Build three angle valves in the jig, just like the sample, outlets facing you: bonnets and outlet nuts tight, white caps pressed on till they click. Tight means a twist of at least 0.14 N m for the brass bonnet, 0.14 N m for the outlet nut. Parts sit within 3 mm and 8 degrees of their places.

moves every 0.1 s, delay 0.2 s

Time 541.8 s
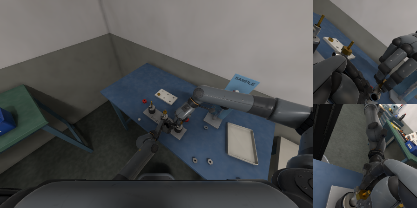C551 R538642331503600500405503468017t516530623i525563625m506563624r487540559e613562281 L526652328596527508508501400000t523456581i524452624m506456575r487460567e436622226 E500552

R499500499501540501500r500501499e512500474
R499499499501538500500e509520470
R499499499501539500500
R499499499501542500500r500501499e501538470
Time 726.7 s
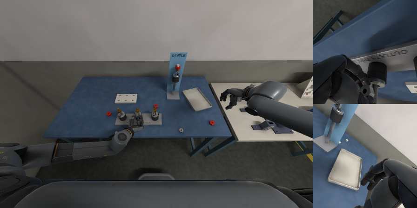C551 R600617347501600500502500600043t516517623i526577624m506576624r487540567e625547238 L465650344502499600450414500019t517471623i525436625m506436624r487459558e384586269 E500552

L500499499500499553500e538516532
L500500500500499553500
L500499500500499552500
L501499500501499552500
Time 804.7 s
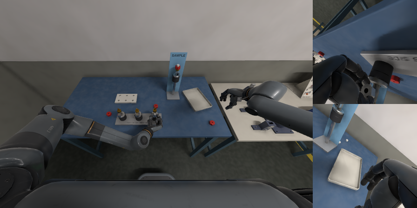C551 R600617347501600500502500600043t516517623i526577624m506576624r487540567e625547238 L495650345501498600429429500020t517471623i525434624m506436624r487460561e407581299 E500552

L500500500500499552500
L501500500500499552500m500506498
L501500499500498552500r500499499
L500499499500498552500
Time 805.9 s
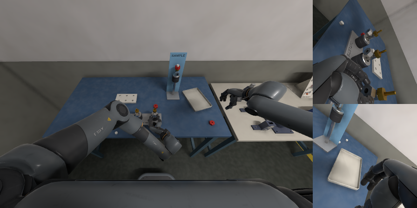C551 R600617347501600500502500600043t516517623i526577624m506576624r487540567e625547238 L495651345501501600591459500019t516471623i525435624m506438624r487458557e458584305 E500552

Lt502489497i499506498m500504498r500499499
L500499498t501496499i500502499m500502499r500499500
Lt500501500i500499500m500499500r500501500
L499499499500500497500i500499500m500499500r500501501e500496503
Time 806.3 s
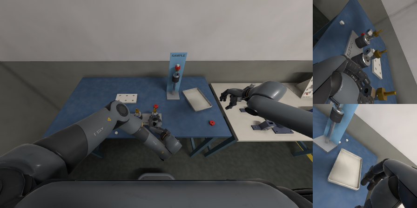C551 R600617347501600500502500600043t516517623i526577624m506576624r487540567e625547238 L495651345501501600591459500019t516471623i525434624m506437624r486457557e458584305 E500552

L499499497500500479500t500502500i500499500m500499500
L500499495500500459500t500502500i500498500m500498500
L499499495501500450500t500505500i500495500m500494500r500500501
L499500496501500448500t501506500i501494500m500492500r500501504
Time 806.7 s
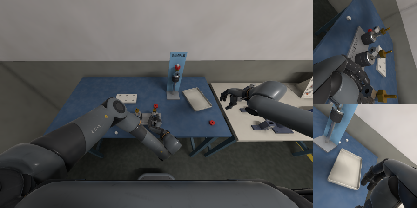C551 R600617347501600500502500600043t516517623i526577624m506576624r487540567e625547238 L495651344501500600580440500023t516473623i525432624m506435624r487458557e455582307 E500552

L499500498500501448500i500496500r500501505
L499500499500501448500r500501506
L500500500501501448500r500501505
L500500500501501449500r500500504e453501485
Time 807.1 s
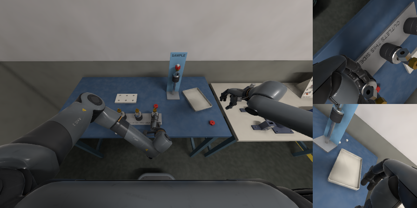C551 R600617347501600500502500600043t516517623i526577624m506576624r487540567e625547238 L495650343501499600514401499035t517479623i526427624m506427624r487459562e435578310 E500552

L499501499501501449500
L499501499501502449500e462509476
L498501500501502449500e471511477
L498502501501502449500
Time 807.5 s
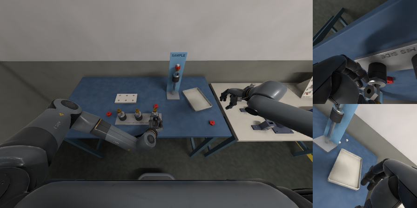C551 R600617347501600500502500600043t516517623i526577624m506576624r487540567e625547238 L495650343500498600440420498036t517480623i526427624m506427624r487460566e414579304 E500552

L499503502501501449500e494517485
L499503504501501449500
L500502504501502448500e514524491
L500502503501502452500e519526491
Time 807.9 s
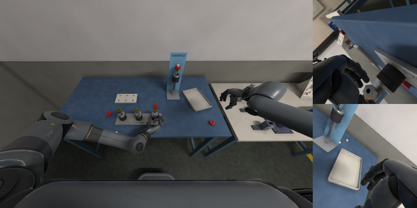C551 R600617347501600500502500600043t516517623i526577624m506576624r487540567e626547238 L495650343499498600401486499036t517480623i526427624m506427624r487459566e406585295 E500552

L500501502501501470500
L500501500
hold
hold
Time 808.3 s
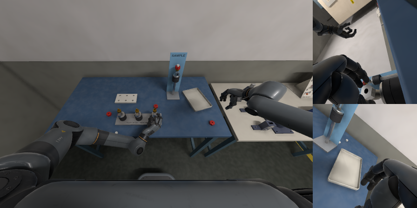C551 R600617347501600500502500600043t516517623i526577624m506576624r487540567e625547238 L495651344500498600409541501036t517480623i526427624m506427624r487459566e412595291 E500552

hold
L500500500
Lt500495500i500505500m500505500
Lt500490500i499510500m500510500
L500500501t500496500i500501500m500501500
Lt500501500i500501500m500501500
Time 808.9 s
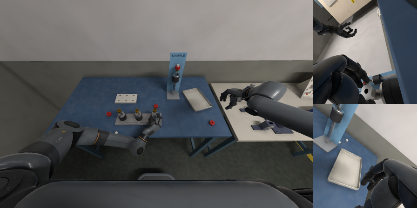C551 R600617347501600500502500600043t516517623i526577624m506576624r487540567e625547238 L495651344500498600408540501032t517477623i526429625m506429625r487459566e412595291 E500552

Lt500502500m500504500
Lt500495499i500505499m500505499
L500500500500500511500t501488498i499507499m500506498r500500497
L500500500500500532500t501484496i499508498m500506497
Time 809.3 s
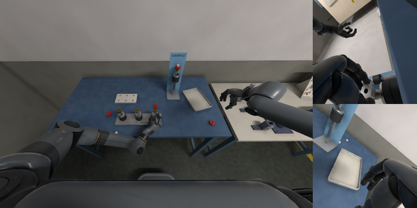C551 R600617347501600500502500600043t516517623i526577624m506576624r487540567e625547238 L495651345500498600408540501026t517475623i525432625m506434625r487459566e412595291 E500552

L499499500500500547500t501491498i500505499m500504499r500500497e482473511
L499499500499500551500t501491498i500506499m500504499r500500497
L500499500499500552500t501490497i499507498m500505498r500500497e494480510
L501499500500500552500t501488497i499508498e506483515
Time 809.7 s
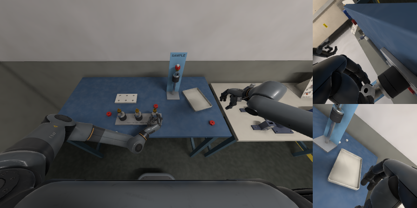C551 R600617347501600500502500600043t516517623i526577624m506576624r487540567e625547238 L495650345500498600401490500020t517471623i525434624m506436624r487459563e407588294 E500552

L501500500500500552500r500500497
L500500500500500551500e528488522
L500500499500499552500r500499497
L500500500500499552500
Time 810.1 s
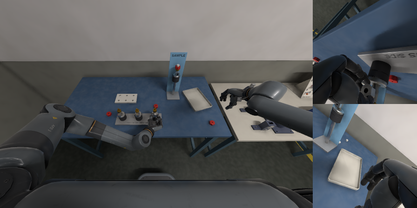C551 R600617347501600500502500600043t516517623i526577624m506576624r487540567e625547238 L495650345502498600436423500019t517471623i525434624m506437623r487459560e409580300 E500552

L500500500500499552500e550496518
L500500500500498552500r500499499
L500500500500498552500
L501500500500498552500
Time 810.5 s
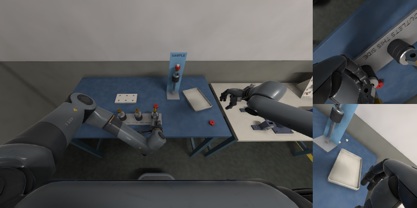C551 R600617347501600500502500600043t516517623i526577624m506576624r487540567e625547238 L495651345503499600509400499019t517471623i525434625m506437623r487458557e427577309 E500552

L501500500500499552500
L500500499500499552500
L500499500500498540500
L501499500501498519500
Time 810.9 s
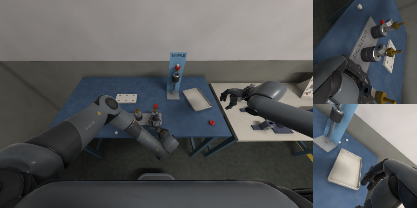C551 R600617347501600500502500600043t516517623i526577624m506576624r487540567e625547238 L495651345503501600577437498019t517471623i525434625m506437623r486458557e449580309 E500552

hold
L499499499
hold
L500499499500500500500t501494499i500504499m500502500
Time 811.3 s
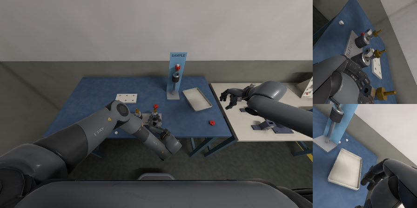C551 R600617347501600500502500600043t516517623i526577624m506576624r487540567e625547238 L495651345501500600591460499019t517471623i525434625m506437623r486458557e458583305 E500552

Lt501500500i500501500m500501500
Lt500501500i500499500m500499500
Lt500501500i500498500m500498500
L499499498500500488500t500502500i500498500
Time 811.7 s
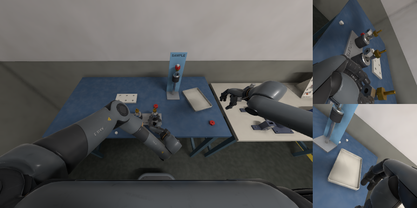C551 R600617347501600500502500600043t516517623i526577624m506576624r487540567e625547238 L495651345501501600591460499021t517472623i525434625m506436624r486458557e458583305 E500552

L499500496500500467500t500503500i500497500m500497500
L500500495500500453500t500506500i500495500m500493500r500501504
L499500495500500449500r500501505
L499499496501501449500r500501505e452488505
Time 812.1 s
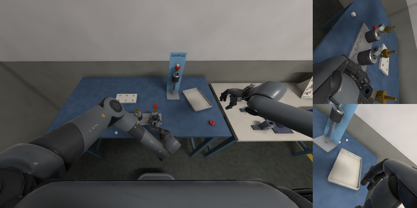C551 R600617347501600500502500600043t516517623i526577624m506576624r487540567e625547238 L495651344501500600574432500027t516475623i526431625m506433624r486458557e452582308 E500552

L500499498501501448500r500501505
L500500500500501448500r500501505
L499500500500501448500
L499500499501501448500
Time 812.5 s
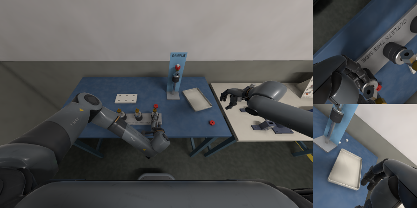C551 R600617347501600500502500600043t516517623i526577624m506576624r487540567e625547238 L495650343501499600504400499035t516479623i526427625m506427624r487459563e432578310 E500552

L499501499501501449500r500500501e460508478
L499501500501501449500
L499501500501502449500e476513478
L499502501501502449500e488514483
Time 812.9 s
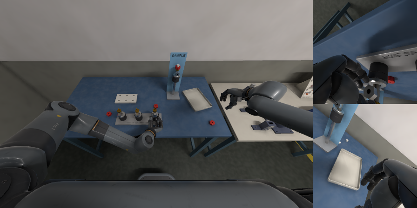C551 R600617347501600500502500600043t516517623i526577624m506576624r487540567e626547238 L495650343500498600433426498036t516479623i526427625m506427624r487460566e412580302 E500552

L499502503501502448500
L499502504501501448500e510521491
L500502504500501448500e519526492
L501501502501502460500
